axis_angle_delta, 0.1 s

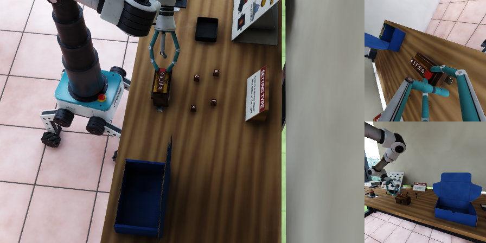R 438 -144 97, 12 -68 -73, -8 72 -69, 52, tips 0 53 154, 20 12 199, -19 11 200. Base. Camera 761 -1141 1568, -11 47 -87, 97 26 2

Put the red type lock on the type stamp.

position: 0.0 0.3 0.2; rotation: 0.96 0.29 0.05 4.9; gripper: 5.3; thumb: 0.0 0.0 0.0; index: 0.0 0.0 0.0; middle: 0.0 0.1 0.0
base: 0.0 0.0 0.0
